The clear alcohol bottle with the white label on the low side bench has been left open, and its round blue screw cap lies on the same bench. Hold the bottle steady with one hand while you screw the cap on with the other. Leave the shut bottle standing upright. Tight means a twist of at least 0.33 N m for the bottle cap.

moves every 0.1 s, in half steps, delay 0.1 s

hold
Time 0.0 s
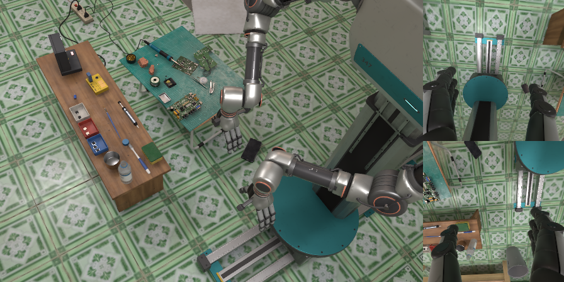C558 R539828466500600500555500416126t500425645i523574647m500574647r477574647e560719531 L564823388500600500445500584126t500576645i523426647m500426647r477426647e644743369

Le498498490
Le493496474
Le491496468
hold
hold
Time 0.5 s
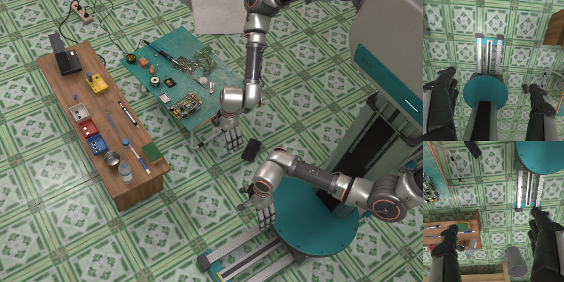C558 R539828466500600500555500416126t500425645i523574647m500574647r477574647e560719531 L564823388500600500445500583126t500576645i523426647m500426647r477426647e643742365

hold
B503500497
B509500488
B518500476
B528500464
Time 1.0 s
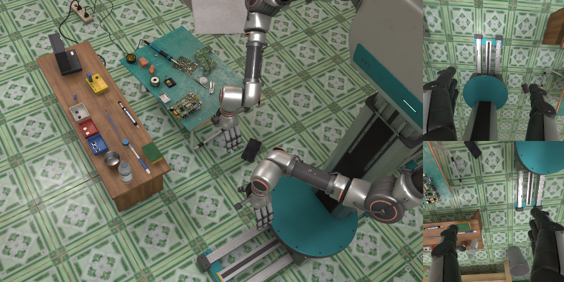C558 R537828468500600500552500414126t500425645i523574647m500574647r477574647e560719532 L560823389500600500448500586126t500576645i523426647m500426647r477426647e637742363

B537502454
B544504445
B550505437
B554508431
B557512428
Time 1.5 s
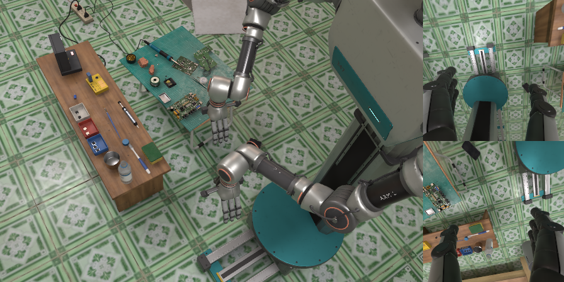C558 R527828478500600500534500406126t500425645i523574647m500574647r477574647e562719536 L534823396500600500466500594126t500576645i523426647m500426647r477426647e609742356

B559516426
B558519425
B555522426
B551524430
B546524435
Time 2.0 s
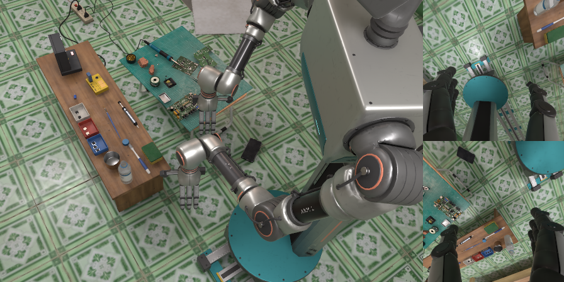C558 R520828487500600500506500400126t500425645i523574647m500574647r477574647e570719533 L503823407500600500494500600126t500576645i523426647m500426647r477426647e564742348

B539523442
B531521451
B523518461
B516514472
B510508484
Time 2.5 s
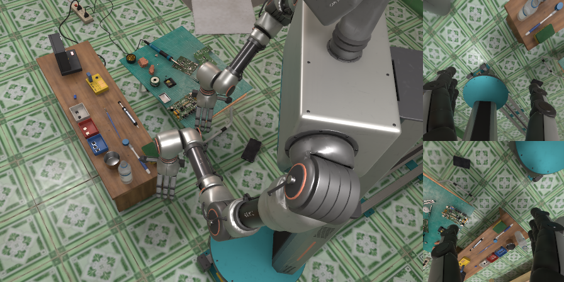C558 R520828490500600500486500401126t500425645i523574647m500574647r477574647e579719524 L487823414500600500514500599126t500576645i523426647m500426647r477426647e531742345

hold
hold
hold
hold
hold
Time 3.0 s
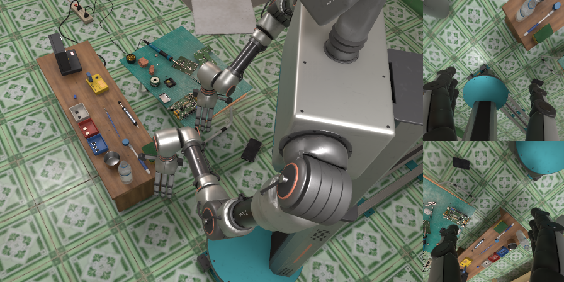C558 R520828490500600500485500401126t500425645i523574647m500574647r477574647e579719524 L487823415500600500515500599126t500576645i523426647m500426647r477426647e529742345

hold
hold
hold
R486484502500502500500t500501500i500499500m500499500r500499500 L494480500504504504500t500499500i500501500m500501500r500501500
R468466505500504500500t500506500i500494500m500494500r500494500 L486456500508508510500t500495500i500505500m500505500r500505500
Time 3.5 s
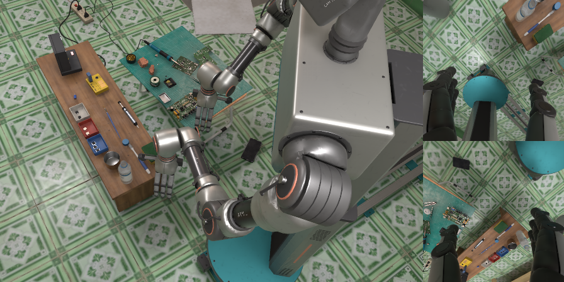C558 R519827490500600500484500401126t500425645i523573647m500573647r477573647e579719524 L486821415499600501516499599126t500575645i523426647m500426647r477426647e529742344

R450450509500506500500t500512500i500488500m500488500r500488500 L480436499514512516500t500495500i500505500m500505500r500505500
R436436512500510500500t500511500i500489500m500489500r500489500 L474422501517516523500t500495500i500505500m500505500r500505500e498506442
R426424514500512500500t500509499i500490499m500490499r500490499 L470414505521520529500t500496500i500504500m500504500r500504500e494504436
R418416514500514498500t500507499i500489499m500489499r500489499 L468412507523524533500t500497501i500502500m500502500r500502500e494502436
R416414514500516498500t500506500i500489500m500489500r500489500 L470416507525524533500t500488503i500506501m500506501r500506501e492498438
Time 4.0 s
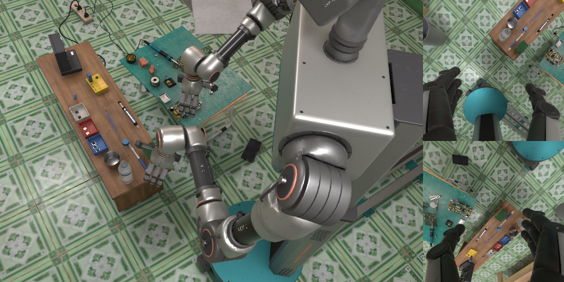C558 R503811493499600500476500403102t500438645i523558647m500558647r477558647e573715527 L479802416480596518531489594117t500569645i523434647m500434647r477434647e529744332

R416414516500518500500t500506500i500488500m500488500r500488500 L470420509525524533500t500499500i500501500m500501500r500501500e492494442
R416414516500518500500t500507500i500487500m500487500r500487500 L470424511525524533500t500493502i500504501m500504501r500504501e492494448
R416414514500518498500t500508500i500488500m500488500r500488500 L468428513525524533500t500504498i500498499m500498499r500498499e489492450
R414414513500518500500t500509500i500488500m500488500r500488500 L468430515527524533500e487490452
R414414515500518500500t500510499i500495500m500495500r500495500 L467430517527524533500i500497499m500497499r500497499e487488456
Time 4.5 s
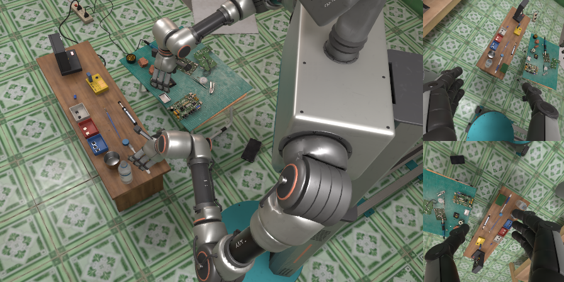C558 R479786497500600500460500408075t500447645i523540647m500540647r477540647e559711528 L471780420460579546556482581110t500564647i523436647m500436647r477436647e526742317

R416414516500520500500t500511500i500495500m500495500r500495500 L465430519527524533500e485486462
R414412513500520500500t500511500i500496500m500496500r500496500 L463430521527524533500e483486467
R414412513500518500500t500511500 L463430521525524533500e481486471
R416414516502516500500t500503500 L461428523525524535500e477484479
R416414516502516500500t500512498i500492499m500492499r500492499 L457426529527524535500e470484487
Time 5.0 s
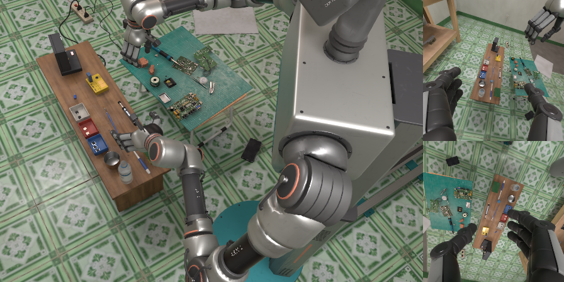C558 R455762502500600499444499417054t500461645i523533647m500533647r477533647e540706525 L461760426453551572578486561115t500567645i523434646m500434646r477434646e521739307

R416414514500516500500t500504500i500499500m500499500r500499500 L455424531527524533500e464482497
R424424512500512500500t500508499i500497500m500497500r500497500 L455428531523522529500
R436434510502508500500t500500501i500503500m500503500r500503500 L457432531519518525500
R452450509502506500500t500499500 L465446527515514518500
R468466507500504500500 L477462519510510512500
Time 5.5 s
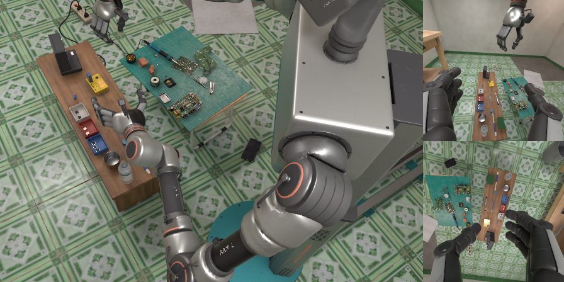C558 R435741506500600500435500424045t500468645i523530646m500530646r477530646e520696517 L449740435459522588591498542115t500567645i523434646m500434646r477434646e511733307

R484482504t500499500 L490480510506504506500
R496494500502502502500
hold
L500500500
hold
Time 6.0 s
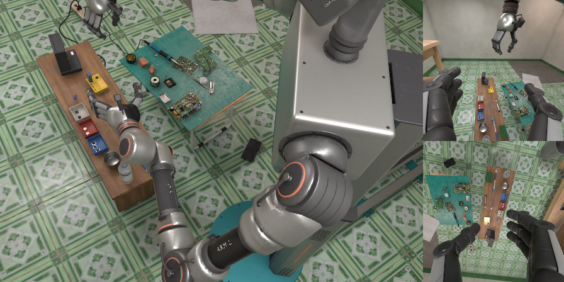C558 R432737506500600500433500426048t500466645i523532646m500532646r477532646e516693514 L447736437461517590592500540115t500567645i523434646m500434646r477434646e508732309

R500506500 L498504500
R500512500e500510500 L500512500e496510500
R500520500e498520500 L502520500e496520498
R500526500e500528500 L500526500e498528500
R500532500e500534500 L498532500e498534500
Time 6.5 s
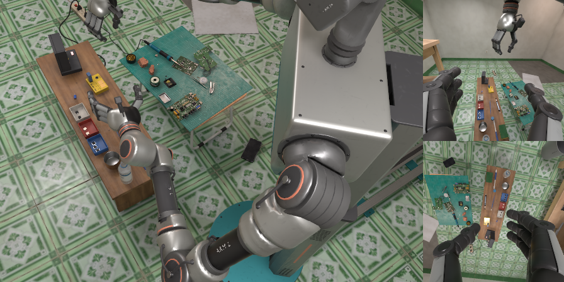C558 R432742506500600500433500426048t500466645i523532646m500532646r477532646e516697514 L447740437461517590592500540115t500567645i523434646m500434646r477434646e508736309

R500542500e500540500 L498542500e500540500
R500548500e500542500 L500548500e504544502
R500550500e500544498 L500550500e506544502
R500544500e500542498 L500544500e502542502
R500542500e500540500 L500542500e500540500
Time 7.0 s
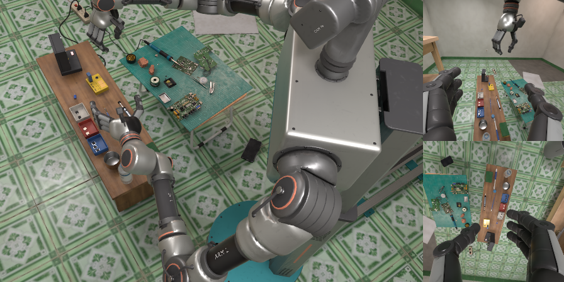C558 R432754506500600500433500426048t500466645i523532646m500532646r477532646e516709514 L447753437461517590592500540115t500567645i523434646m500434646r477434646e508747309

R500542500e500540500 L502540500e500540500
R500538500e500538500 L500538500e500540500
R500538500e500538500 L500538500e500540500
R500538502e500538500 L500538500e498538500
R500540500e500540500 L500540500e500540500
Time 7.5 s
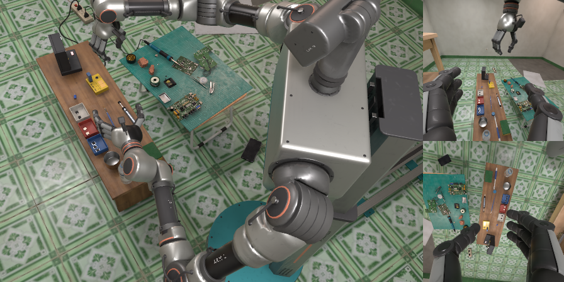C558 R432765506500600500433500426048t500466645i523532646m500532646r477532646e516718514 L447763437461517590592500540115t500567645i523434646m500434646r477434646e508756309

R500538500e500540500 L500540500e500540500
R500538500e500540500 L500538500e498540500
R500540500e500540500 L500540500e500540500
R500540500e500540500 L500540500e500540500
R500542500e500540500 L500540500e500540500
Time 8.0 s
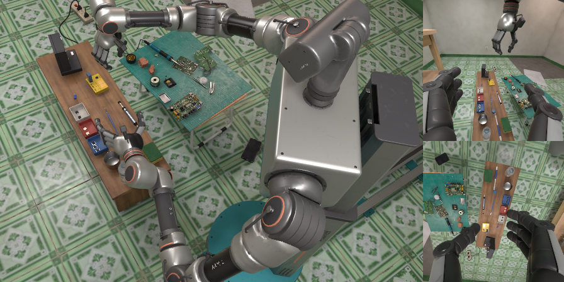C558 R432777506500600500433500426048t500466645i523532646m500532646r477532646e516731514 L447775437461517590592500540115t500567645i523434646m500434646r477434646e508770309

R500540500e500540500 L500540500e500540500
R500538500e500538500 L500538500e500540500
R500540500e500540500 L500540500e500540500
R500538500e500540500 L500540500e498540500
R500540500e500540500 L500540500e500540500
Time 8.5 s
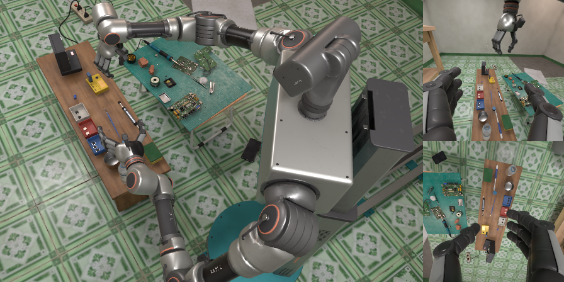C558 R432788506500600500433500426048t500466645i523532646m500532646r477532646e516742514 L447787437461517590592500540115t500567645i523434646m500434646r477434646e508781309

R500540500e500540500 L500540500e500540500
R500540500e500540500 L500540500e500540500
R500542500e500540500 L500540500e500540500
R500540500e500540500 L500538500e500540500
R500538500e500540500 L500540500e500540500
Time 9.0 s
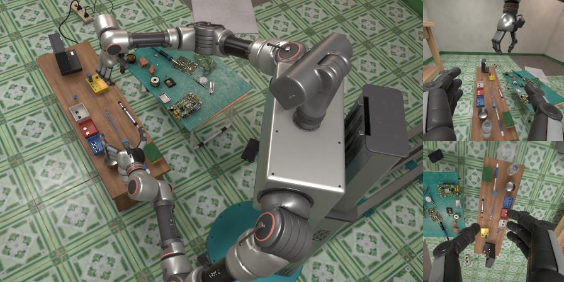C558 R432799506500600500433500426048t500466645i523532646m500532646r477532646e516754514 L447798437461517590592500540115t500567645i523434646m500434646r477434646e508792309

R500540500e500540500 L500540500e500540500
R500540500e500540500 L500540500e500540500
R500540500e500540500 L500540500e500540500
R500538500e500538500 L500538500e498538500
R500532500e498536500 L500532500e496536498
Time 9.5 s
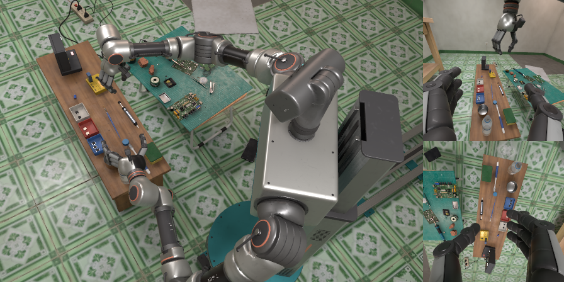C558 R432810506500600500433500426048t500466645i523532646m500532646r477532646e516765514 L447809437461517590592500540115t500567645i523434646m500434646r477434646e508803309

R500522500e498532502 L500524500e494532498
R500514500e498520500 L500514500e496520500
R500508500 L500506500e498508500
hold
hold
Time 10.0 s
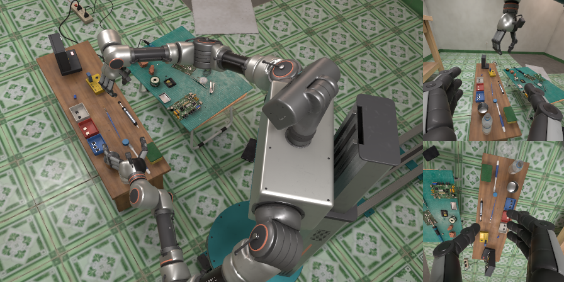C558 R432814506500600500433500426048t500466645i523532646m500532646r477532646e516770514 L447812437461517590592500540115t500567645i523434646m500434646r477434646e507808309

hold
R500504500 L500504500
R500510500e500508500 L500510500e502508500
R500518500e500516500 L500518500e500518500
R500526500e500526500 L500526500e500526500
R500532500e500532500 L500532500e500534500
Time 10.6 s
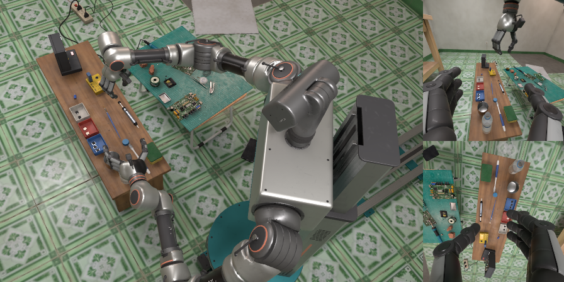C558 R432817506500600500433500426048t500466645i523532646m500532646r477532646e516771514 L447816437461517590592500540115t500567645i523434646m500434646r477434646e508810309

R500538500e500538500 L500538500e500540500
R500544502e500542500 L500546502e502542502
R500552500e502544498 L500552502e506544504
R500548500e500542498 L500546500e504542502
R500540500e500540500 L500540498e500540500
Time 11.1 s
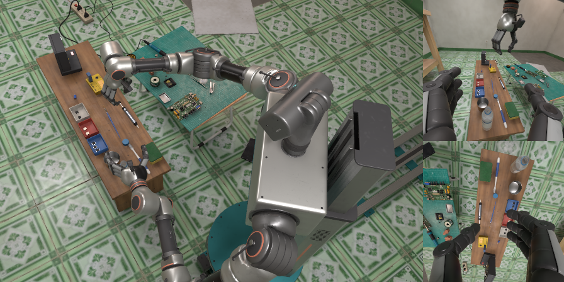C558 R432830506500600500433500426048t500466645i523532646m500532646r477532646e516785514 L447829437461517590592500540115t500567645i523434646m500434646r477434646e508823309

R500538500e500538500 L500538500e498540498
R500540500e500540500 L500540500e500540500
R500540500e500540500 L500540500e500540500
R500542500e500540500 L500542500e500540500
R500540500e500540500 L500540500e500540500
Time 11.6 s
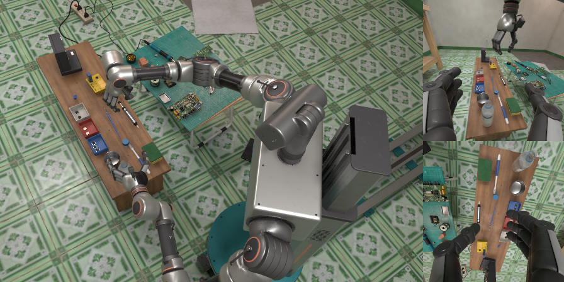C558 R432842506500600500433500426048t500466645i523532646m500532646r477532646e516796514 L447840437461517590592500540115t500567645i523434646m500434646r477434646e508835309

R500540500e500540500 L500540500e502540500
R500540500e500540500 L500540500e500540500
R500538500e500540500 L500538500e498540500
R500540500e500540500 L500542500e500540500
R500540500e500540500 L500540500e500540500
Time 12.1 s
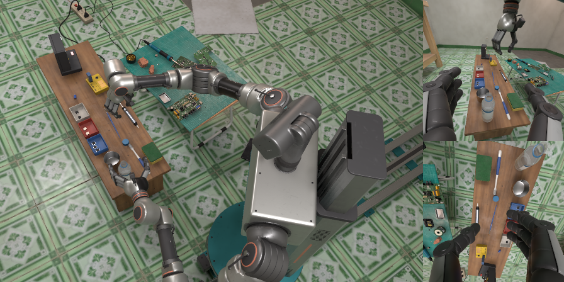C558 R431851506500600500433500426048t500466645i523532646m500532646r477532646e516805514 L447850437461517590592500540115t500567645i523434646m500434646r477434646e508844309

R500540500e500540500 L502538500e500540500
R500540500e500540500 L500540500e500540500
R500540500e500540500 L500540500e500540500
R500540500e500540500 L500540500e500540500
R500538500e500538500 L500538500e500540500
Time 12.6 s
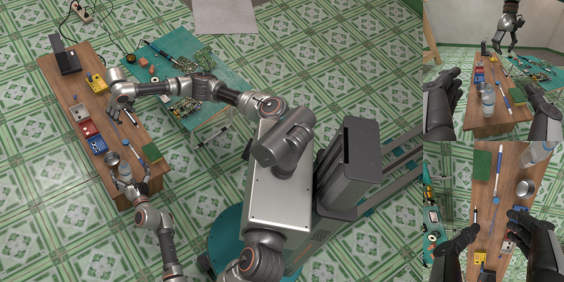C558 R431863506500600500433500426048t500466645i523532646m500532646r477532646e516816514 L447861437461517590592500540115t500567645i523434646m500434646r477434646e508855309

R500538500e500538500 L500540500e500540500
R500540500e500540500 L500540500e500540500
R500540500e500540500 L500540500e500540500
R500542500e500540500 L500540500e500540500
R500542500e500540500 L500540500e500540500
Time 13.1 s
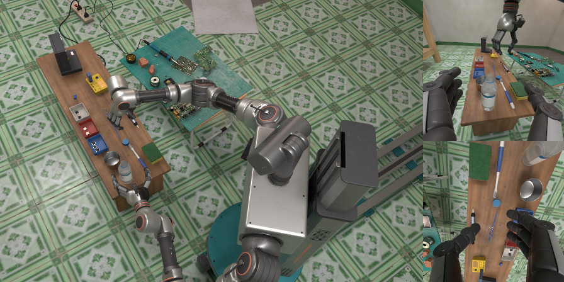C558 R431874506500600500433500426048t500466645i523532646m500532646r477532646e516827514 L447873437461517590592500540115t500567645i523434646m500434646r477434646e508866309

R500540500e500540500 L500540500e500540500
R500538500e500540500 L500540500e500540500
R500538500e500540500 L500538500e498540500
R500538500e500540500 L500538500e498540500
R500534500e500538500 L500534500e496538498
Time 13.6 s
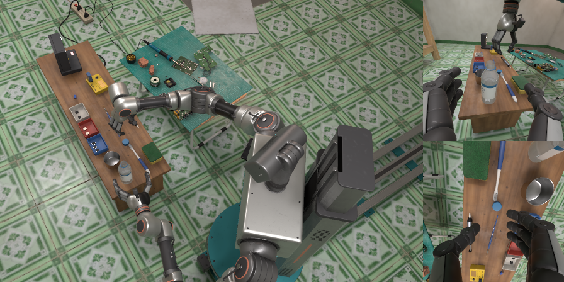C558 R431886506500600500433500426048t500466645i523532646m500532646r477532646e516841514 L447885437461517590592500540115t500567645i523434646m500434646r477434646e508879309

R500526500e498534502 L500526500e494534498
R502518500e500522502 L500518500e496524498
R500510500e500510500 L500510500e498510500
R500504500 L500504500e500502500
Le502500500
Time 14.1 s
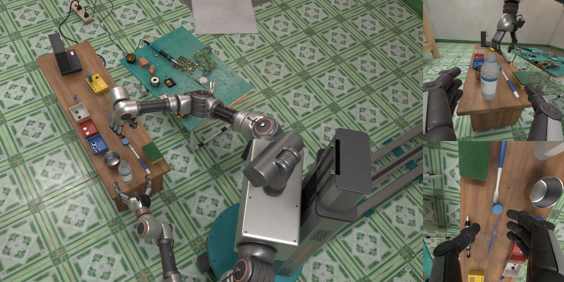C558 R432890506500600500433500426048t500466645i523532646m500532646r477532646e516846515 L447889437461517590592500540115t500567645i523434646m500434646r477434646e507885309

hold
hold
hold
R492518498 L492520508t500495500i500505500m500505500r500505500
R484536496 L483540518t500494500
R484552498 L477552527i500505500m500505500r500505500
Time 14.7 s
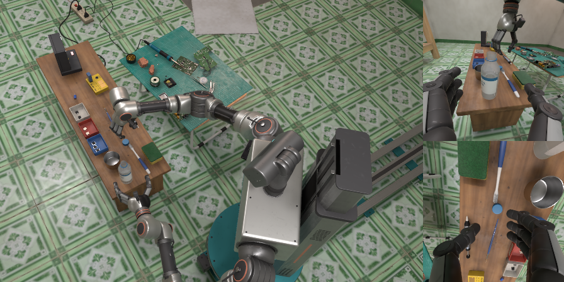C558 R431892506500600500433500426048t500466645i523532646m500532646r477532646e516846514 L447891438461517590592500540113t500566645i523435647m500435647r477435647e508885310

R488558498500498500500 L475552535i500505500m500505500r500505500
R494562498 L475546545498500500500t500499500i500505500m500505500r500505500
R498562498500500500500 L472538551t500498500i500505500m500505500r500505500
R500552500 L477526547t500497500i500505500m500505500r500505500
R500540500 L483516540t500497500i500505500m500505500r500505500
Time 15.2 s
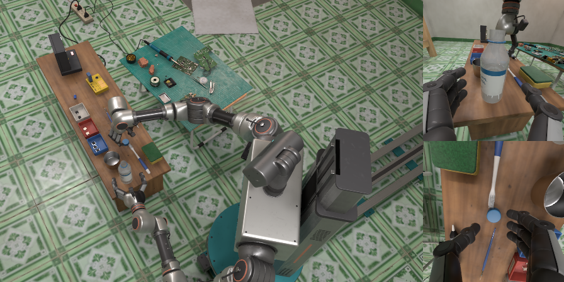C558 R428908506501600500434500425048t500466645i523532646m500532646r477532646e514851508 L440904449461517591592500539100t500561645i523443646m500443646r477443646e508887325

R500528500 L487508528t500497500i500506500m500506500r500506500
R498518500 L491504518t500496499i500506500m500506500r500506500
R500508500 L496502510t500496499i500506500m500506500r500506500
Lt500496500i500505500m500505500r500505500
Lt500496500i500505500m500505500r500505500
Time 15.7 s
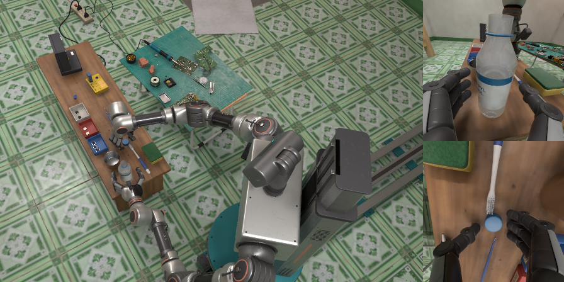C558 R428915506500600500434500425048t500466645i523532646m500532646r477532646e514853506 L436906456461517590592500539085t500555645i523453646m500453646r477453646e507886334

Lt500495500i500505500m500505500r500505500
Lt500494500i500505500m500505500r500505500
Rr500500501 Lt500494500i500505500m500505500r500505500
Lt500494500i500505500m500505500r500505500
Lt500495500i500505500m500505500r500505500
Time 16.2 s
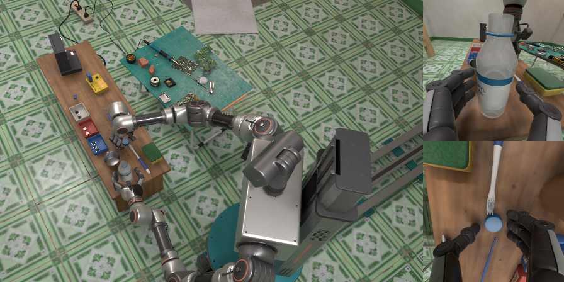C558 R428915506500600500434500425048t500466645i523532646m500532646r477532646e514853507 L436906456461518590592500540073t500550645i523459646m500459646r477459646e507886334

Lt500495500i500505500m500505500r500505500
Lt500495500i500505500m500505500r500505500
Rr500501500 Lt500495500i500505500m500505500r500505500
Lt500495500i500505500m500505500r500505500
Lt500495500i500505500m500505500r500505500
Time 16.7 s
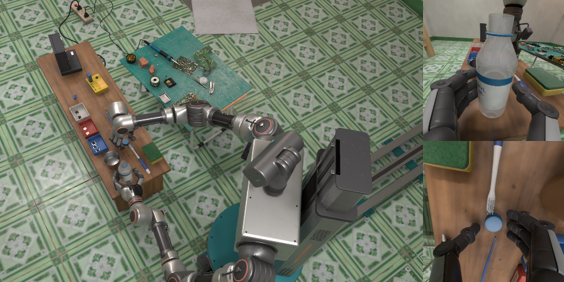C558 R428915506500600500434500425048t500466645i523532646m500532646r477532647e514853507 L436906456461518590592500540058t500542645i523467646m500466646r477466646e507886334

Lt500495500i500505500m500499500r500505500
Lt500495500i500505500m500498500r500505500
Rt500503500i500498500m500498500r500497500 Lt500500501i500505500r500499500
Rt500505500i500495500m500496500r500495500 Lt500494499i500502499m500504499r500503499
Rm500495500 Lt500482496i500507498m500510498r500509498
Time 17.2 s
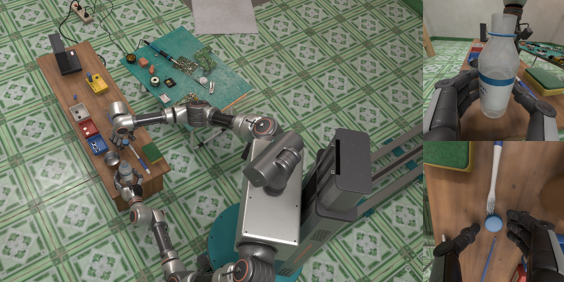C558 R428915506500600500434500425047t500467645i523532646m500532646r477532647e514853507 L436906456461518590592500540054t500539645i523471647m500467646r477470647e507886334

Rt500505500i500496500m500496500r500495500 Lt500471492i500513497m500516497r500515497
Rt500505500i500496500m500496500r500495500 Lt500470491i500515496m500515497r500516496
Rt500505500i500496500m500496500r500495500 Lt500469491i500517496m500516497r500518496
Rt500505500i500496500m500496500r500495500
Rt500505500i500496500m500496500r500495500
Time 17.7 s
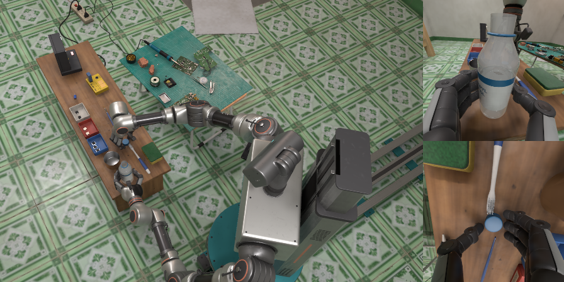C558 R428915506500600500434500425034t500474645i523525646m500525646r477526647e514853507 L436906456461518590592500540048t500536644i523472646m500470646r477471646e507886334

Rt500505500i500496500m500496500r500495500
Rt500505500i500496500m500496500r500495500
Rt500499500i500496500m500501500r500495500
Rt500499500i500496500m500501500r500495500
Ri500496500r500495500
